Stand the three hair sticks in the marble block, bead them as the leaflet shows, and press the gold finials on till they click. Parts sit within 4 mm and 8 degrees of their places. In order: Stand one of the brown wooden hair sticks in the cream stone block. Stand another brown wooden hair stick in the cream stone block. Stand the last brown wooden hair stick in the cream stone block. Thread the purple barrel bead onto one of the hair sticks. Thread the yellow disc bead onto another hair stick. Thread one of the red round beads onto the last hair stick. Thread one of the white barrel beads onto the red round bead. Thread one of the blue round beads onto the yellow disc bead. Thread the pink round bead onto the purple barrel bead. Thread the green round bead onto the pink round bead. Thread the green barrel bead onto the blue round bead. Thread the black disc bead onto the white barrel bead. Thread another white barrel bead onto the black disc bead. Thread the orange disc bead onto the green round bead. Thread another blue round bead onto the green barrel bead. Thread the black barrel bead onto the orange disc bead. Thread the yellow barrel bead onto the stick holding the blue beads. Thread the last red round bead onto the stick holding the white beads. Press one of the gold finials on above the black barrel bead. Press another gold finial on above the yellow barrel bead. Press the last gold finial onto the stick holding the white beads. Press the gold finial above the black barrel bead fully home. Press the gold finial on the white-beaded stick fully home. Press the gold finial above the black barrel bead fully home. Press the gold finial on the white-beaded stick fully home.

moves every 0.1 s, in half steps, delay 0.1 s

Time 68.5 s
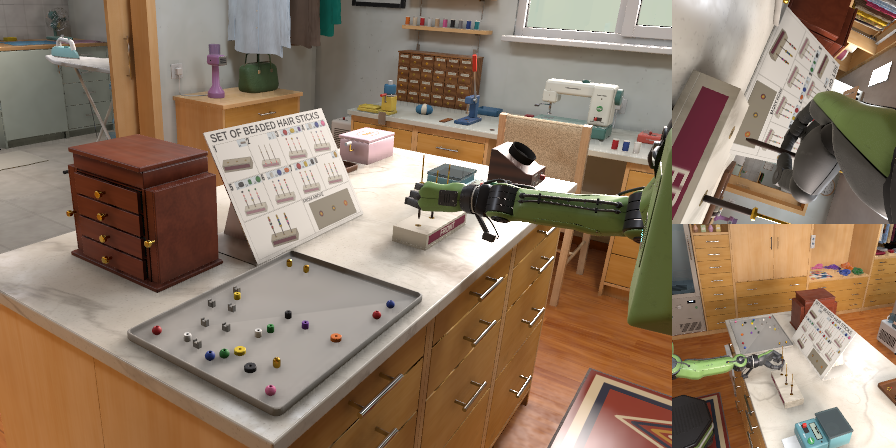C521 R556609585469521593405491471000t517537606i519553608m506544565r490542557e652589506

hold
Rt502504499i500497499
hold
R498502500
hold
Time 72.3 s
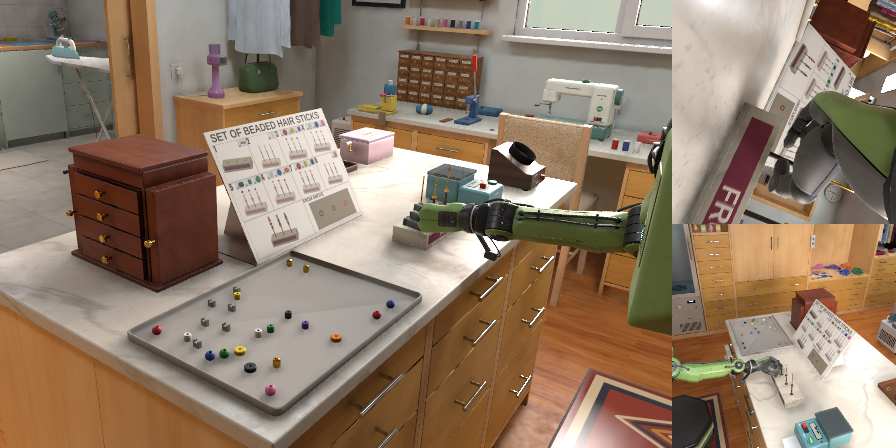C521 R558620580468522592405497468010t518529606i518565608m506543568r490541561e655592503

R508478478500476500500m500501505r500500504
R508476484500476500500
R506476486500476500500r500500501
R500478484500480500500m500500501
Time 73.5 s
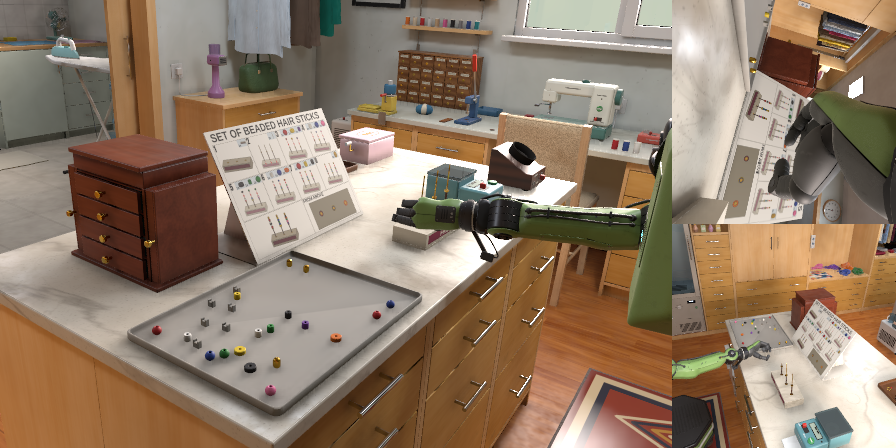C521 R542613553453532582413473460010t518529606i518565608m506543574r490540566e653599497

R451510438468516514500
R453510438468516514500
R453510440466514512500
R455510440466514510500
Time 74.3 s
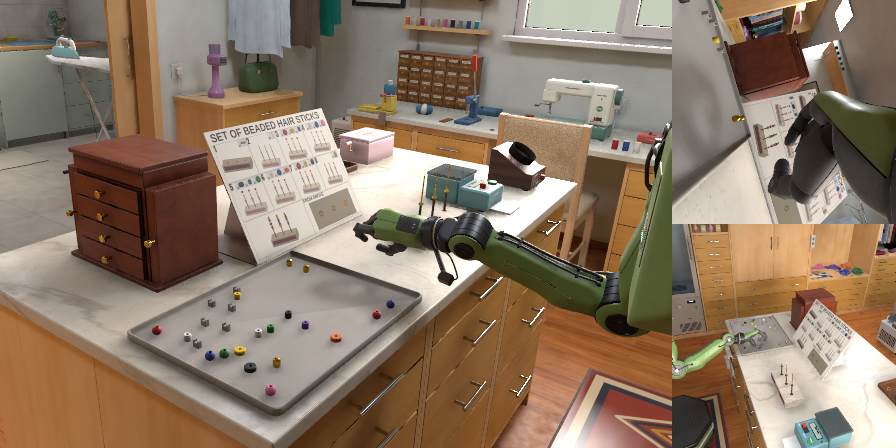C521 R523617528462563568414449499010t518529606i518565608m506543574r490540566e627621472

R451512430462506498500
R449512428462504494500
R449512428462502492500
R449510426462500490500
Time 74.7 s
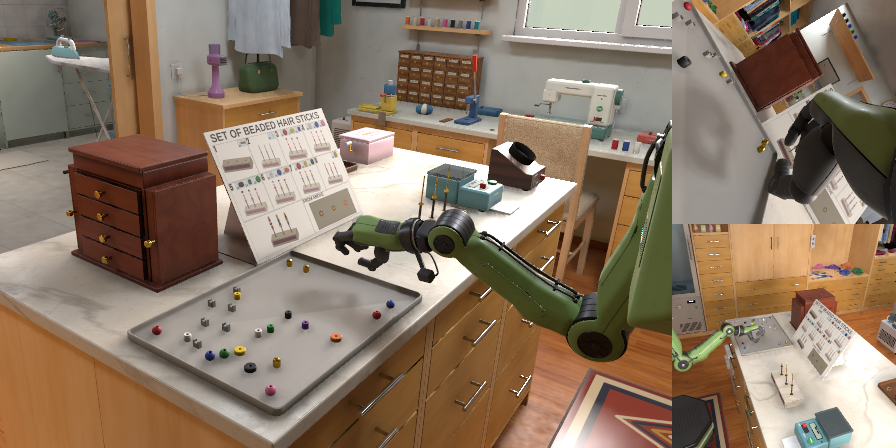C521 R513619513466580550413453517010t518529606i518565608m506543574r490540566e610624461

R449510426464498488500
R449510426464496484500
R451512426466494480500
R455512428468492478500
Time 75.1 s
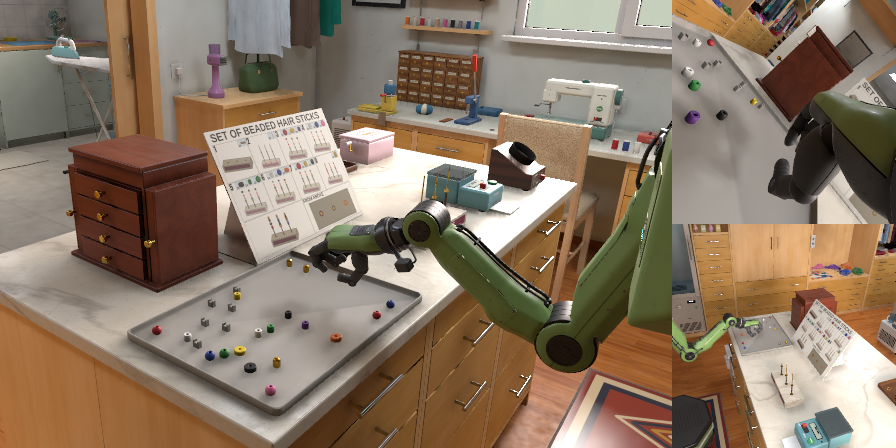C521 R503622497474593526409468526010t518529606i518565608m506543574r490540566e594621452

R457514432472490476500
R463518440476490474500
R472520450480490474500
R482518466484492480500
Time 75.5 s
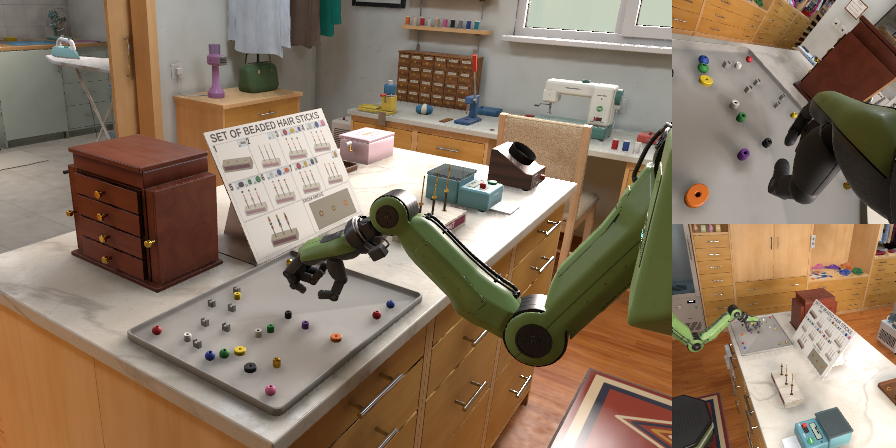C521 R496625483491599506403490524010t518529606i518565608m506543574r490540566e581614449

R488514478490496486500
R494510490496498492500
hold
R500502500500500500500
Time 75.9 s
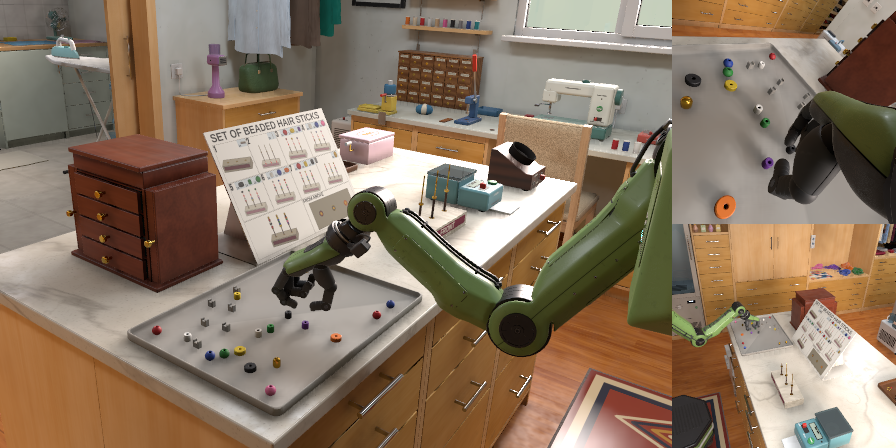C521 R494628479500600500402500521010t518529606i518565608m506543574r490540566e577612449

hold
hold
hold
R502502500
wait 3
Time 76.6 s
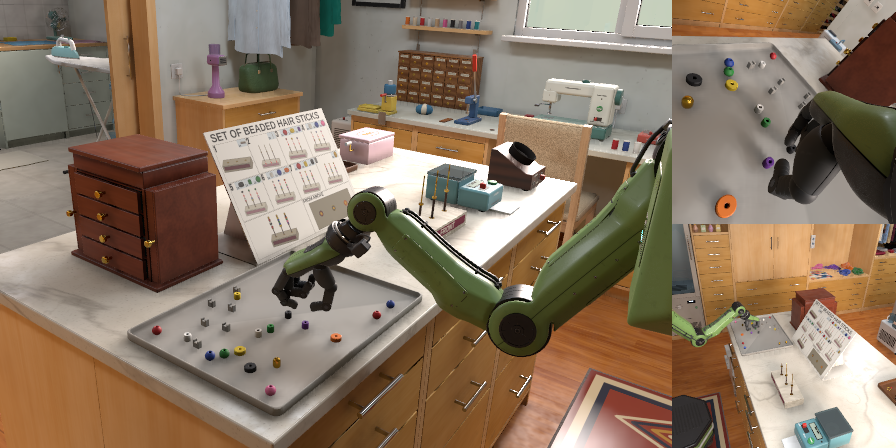C521 R494627479500600500402500521010t518529606i518565608m506543574r490540566e578612449

R502520496
R504538494500498500500
R504546494
R500538496500500500500
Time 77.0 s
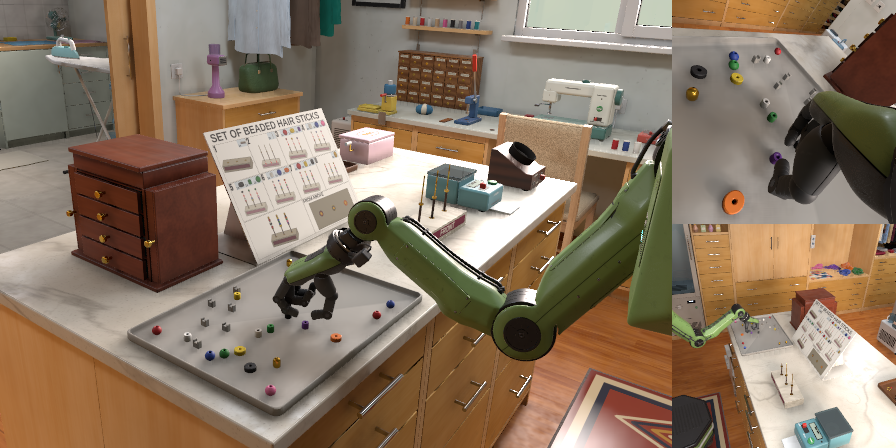C521 R495633478500600500402500520010t518529606i518565608m506543574r490540566e580614447

R500524498
R500510500
hold
hold
Rt500505500i501495500
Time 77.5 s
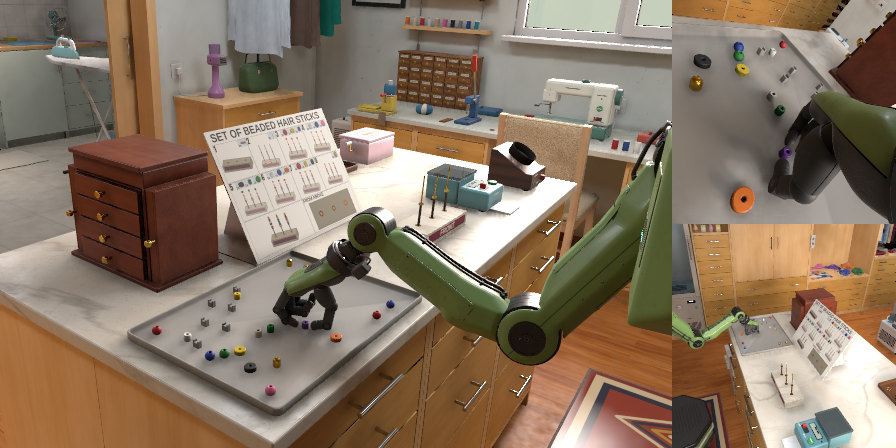C521 R495636478500600500402500521010t518529606i518565608m506543574r490540566e581615447

hold
Ri500495500
Ri500495500
Rt500501500i500495500
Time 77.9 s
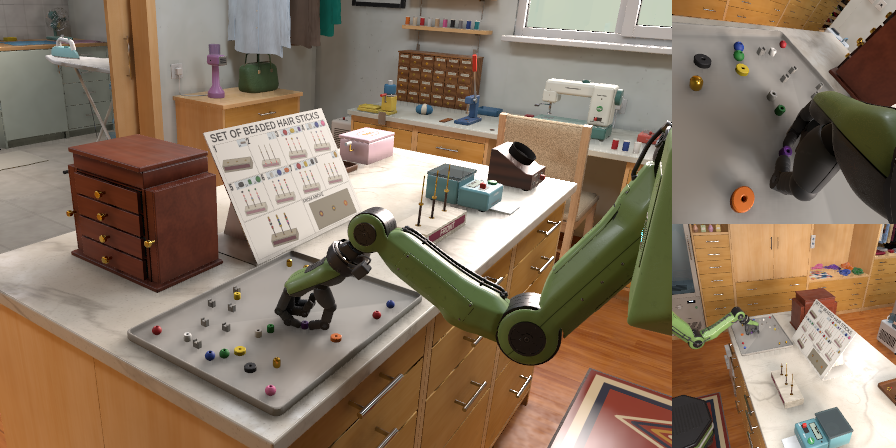C521 R495636478500600500402500521003t518534606i518559608m506543574r490540566e581615447

Rt500497500i500499500
Rt500500499i500499499m500500499r500500499
Rt500502498i500498498m500500497r500500497
R500490500t500504499i501497499
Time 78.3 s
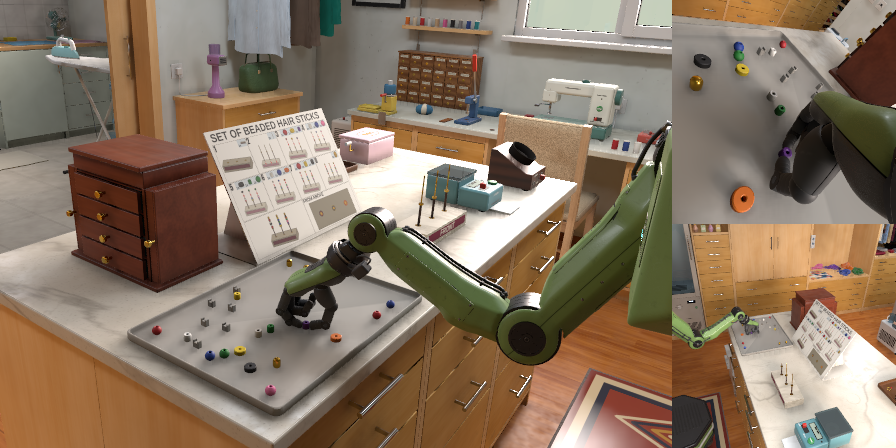C521 R495636478500600500402500521003t518533606i518558607m506543573r490540565e581615447

R500470500i501497499m500500497r500500497
R504450514500504496500i501496499m500500497r500500497
R512442538498510490500t500503499m500500497
R523444566498518484500m500500497r500500497
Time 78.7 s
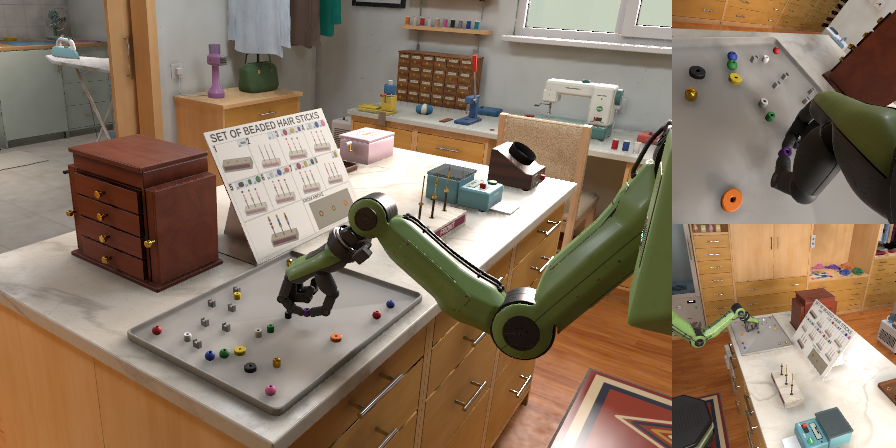C521 R496627481503600499403503524001t518534606i519557608m506544569r490540561e577612451

R533454586500522482500t500504499i500496498m500500497r500501498
R541464596504524482500m500500497r500501498
R545470598504524482500
R547472598504526484500m500501498r500501499
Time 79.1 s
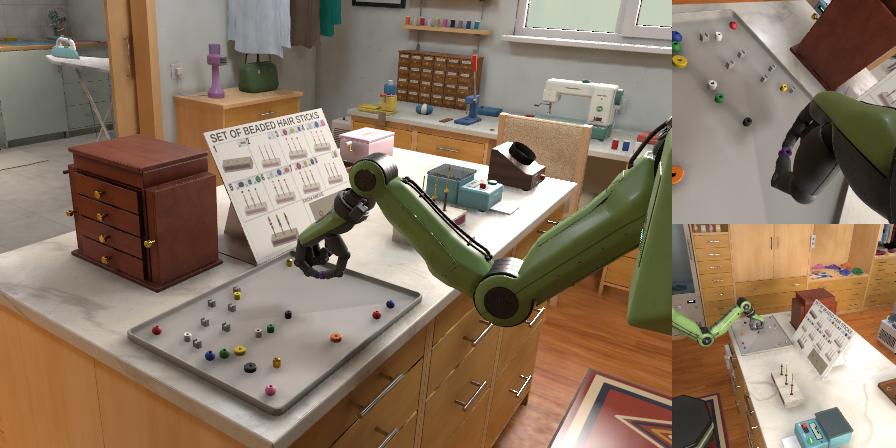C521 R504618500516599499409515540001t518534606i518557608m506544566r490541558e575606466

R549472600504526484500
R551474600504528486500
R553474600504528488500
R555474598506530490500
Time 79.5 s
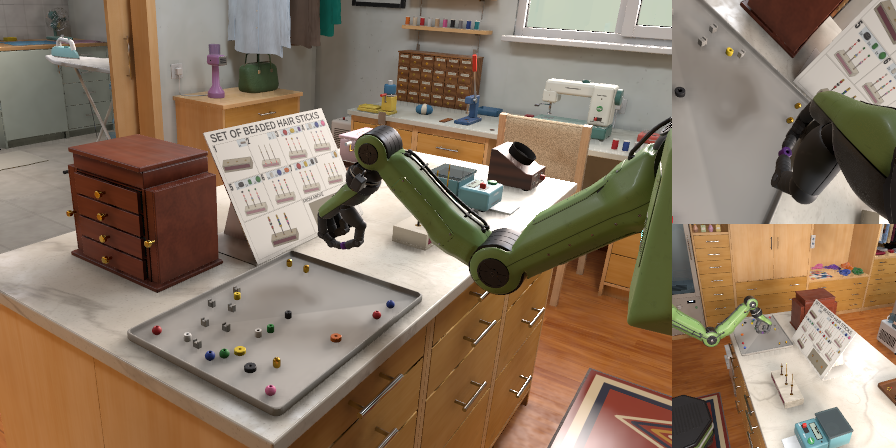C521 R515612520525597498421522558001t518534606i518557608m506545564r490542558e577599481

R555472596504530490500
R557472596504530492500
R559472596506530494500
R561474593506532496500
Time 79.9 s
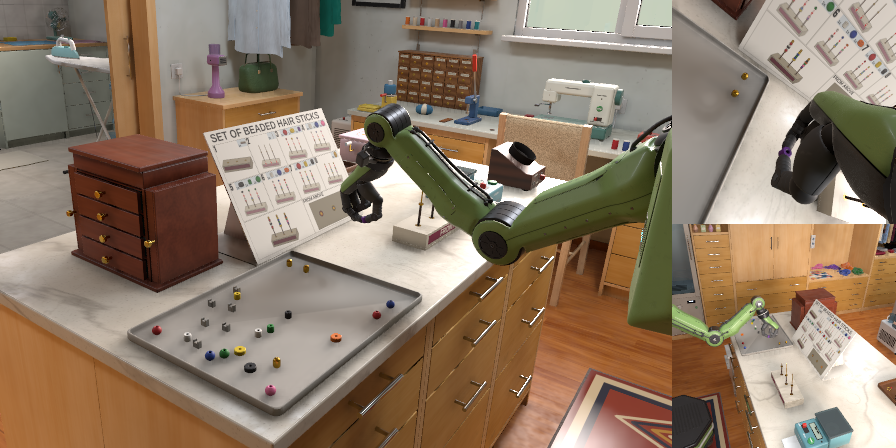C521 R526606540530595494437524574001t518534606i518557608m506545564r490542558e581591493

R563472593506532498500
R563470591506532498500
R565472591506530500500
R567472589506532502500
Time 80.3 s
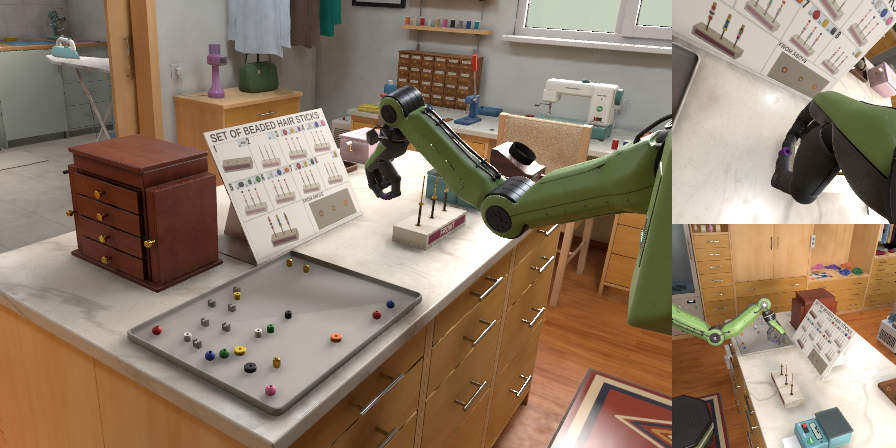C521 R539599559529595491456522587001t518534606i518557608m506545564r490542558e587583503

R567472587508532504500
R569472587510530506500
R571474585510530508500
R573476585510530510500
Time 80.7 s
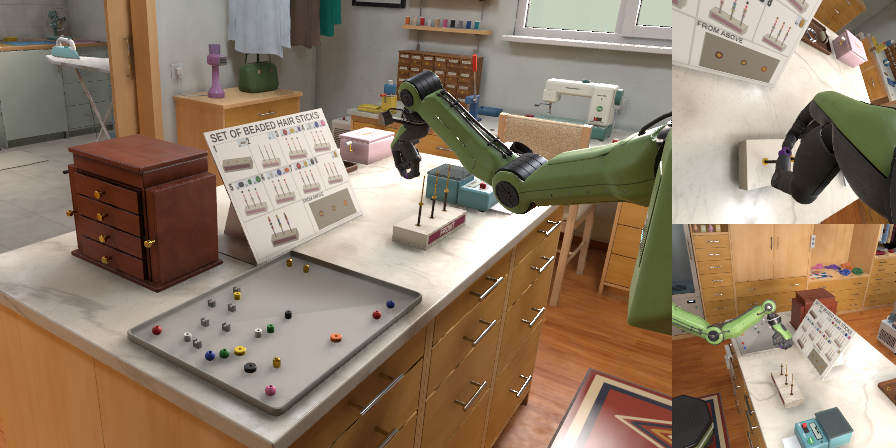C521 R552593578523597490477516596001t518534606i518557608m506545564r490542558e593574511

R575480583510530510500
R575484583512530512500
R577488581514530514500
R577494577514528514500
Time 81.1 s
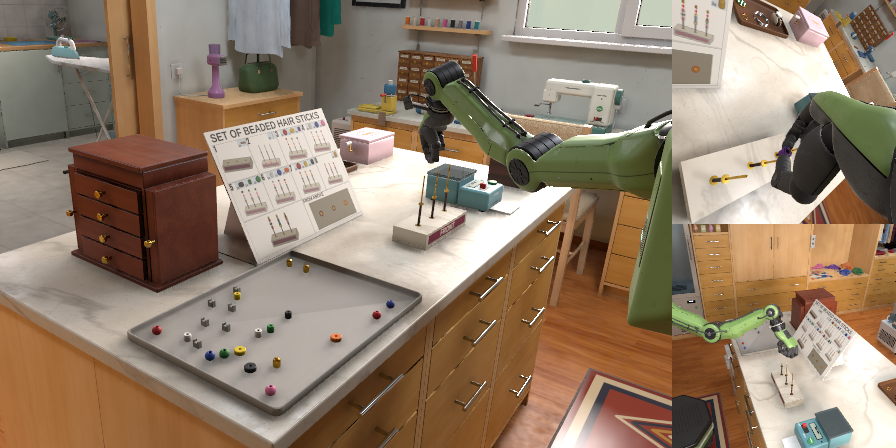C521 R568589596512599493498507600001t518534606i518557608m506545564r490542558e601566517

R573502575514528516500
R561512561512524514500
R540520544508518512500
R522520524504512508500
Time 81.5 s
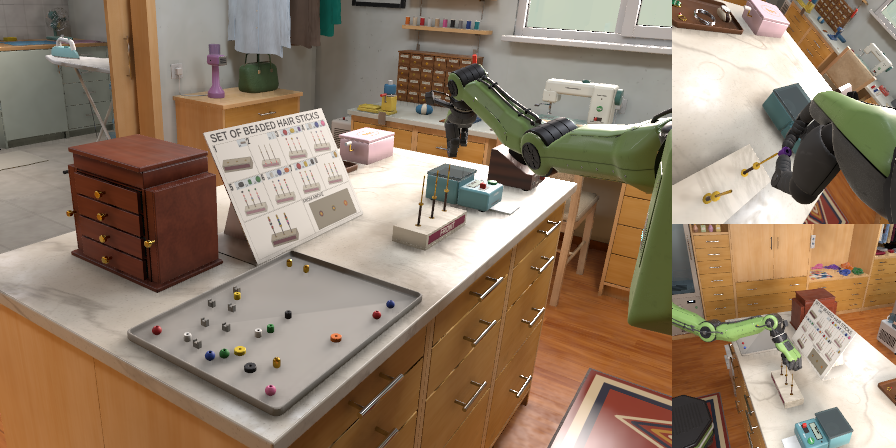C521 R580591610501600499514501599001t518534606i518557608m506545564r490542558e606561520

hold
hold
hold
hold
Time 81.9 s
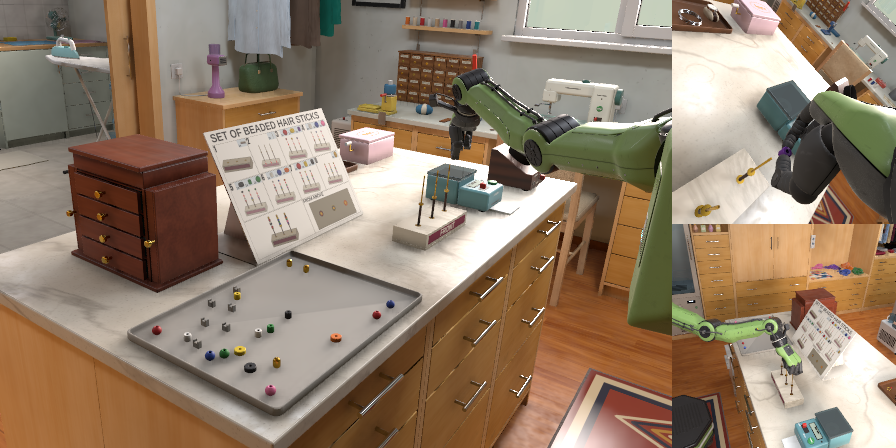C521 R581592611500600500517500599001t518534606i518557608m506545564r490542558e606560520

hold
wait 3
R492506496500498500500
R486512496500496500500
R488516498
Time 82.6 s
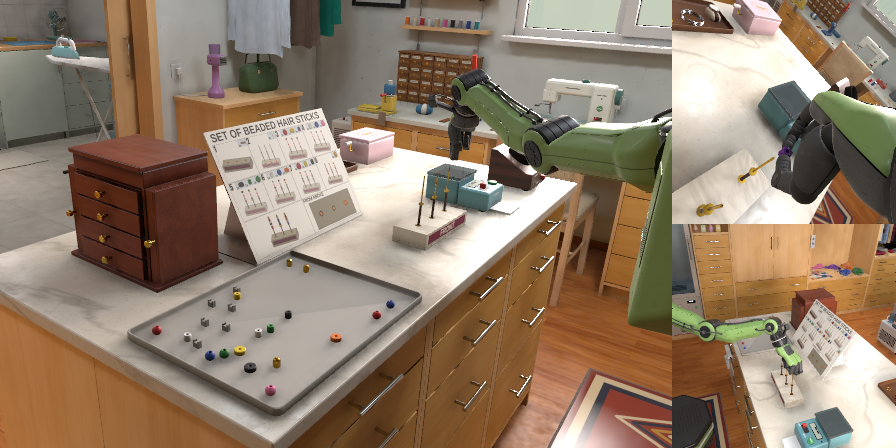C521 R579593610500600500515500599001t518534606i518557608m506545564r490542558e606561520

R496516498
R500516498500502500500
R502516500
R502512500
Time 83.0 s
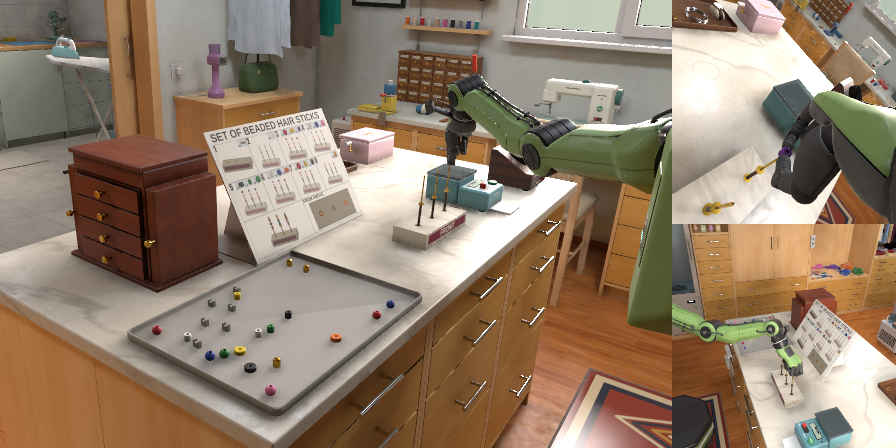C521 R579596610500600500516500599001t518534606i518557608m506545564r490542558e605562520

hold
hold
hold
hold
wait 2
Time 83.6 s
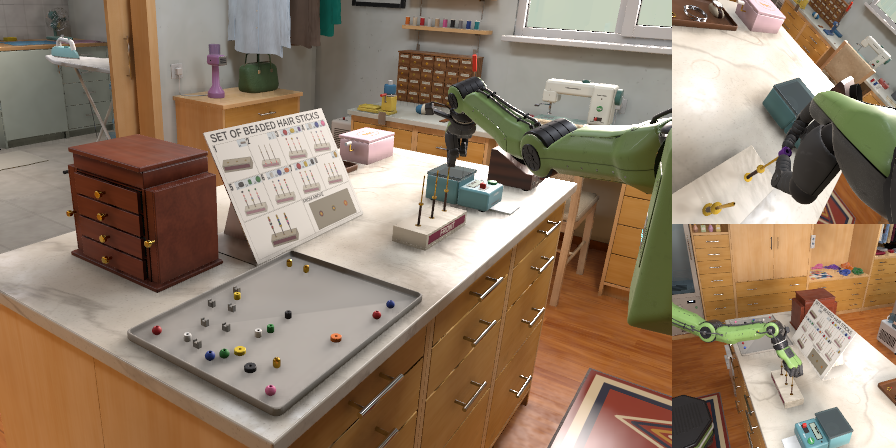C521 R579597610500600500516500599001t518534606i518557608m506545564r490542558e605562520

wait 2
R502520498500502500500
R500540500
R500556500500502500500
R500558502
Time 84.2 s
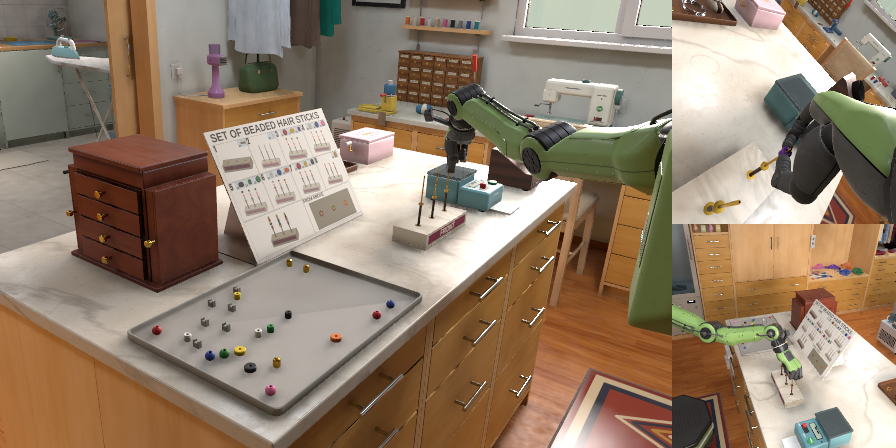C521 R579603610500600499517500598001t518534606i518557608m506545564r490542558e605564519

R500554500
R500542500
R500526500
hold
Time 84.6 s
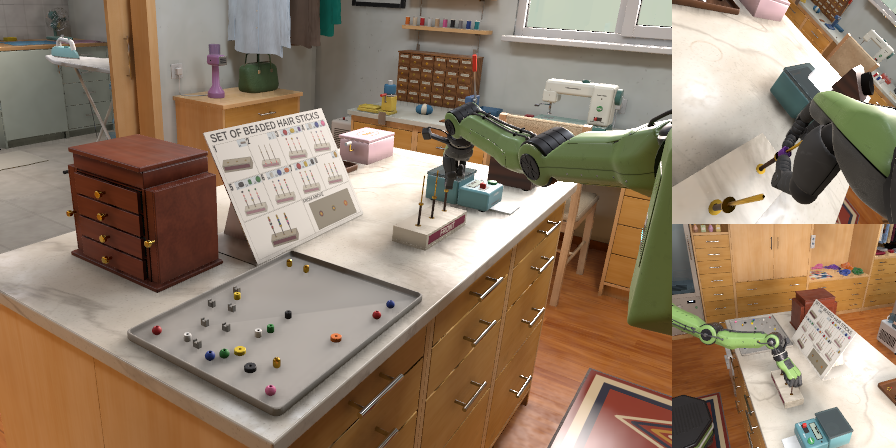C521 R579612611500600499517500598001t517534606i518557608m506545564r490542558e605566518

hold
hold
R500500500t500502499i500498499
R500498500t501500500i500499500
Rt500498500i500502500
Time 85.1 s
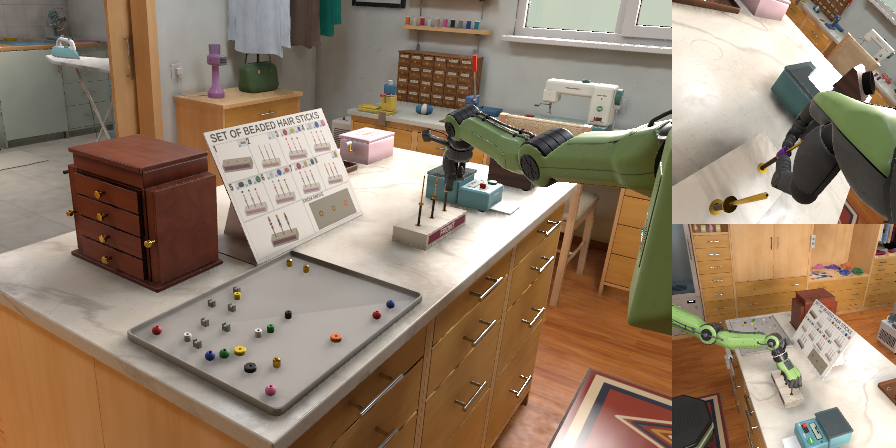C521 R579612611500600500517500598002t517534606i518557608m506545564r490542558e605566518

R500494500t500497500i500503500
R500480498t500496500i500504500
R500462498t500493501i499509500m500499502r500499502
R500448498m500499505r500499505
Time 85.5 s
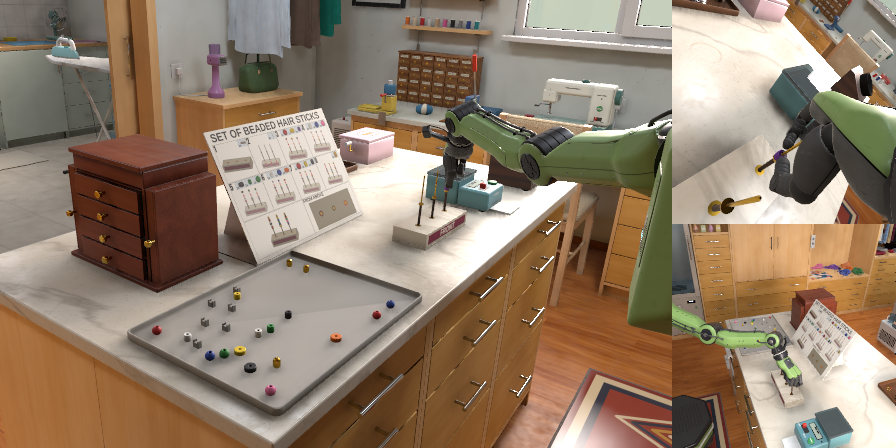C521 R579608611500600500518500598009t518529607i518562608m506544565r490542558e605565519

R500438498500498500500t499497500m500500506r500499506
R498432496502494498500m500500506r500499505
R490434490500490496500t500500499m500500505r500499503
R464452466496484492500r500500502
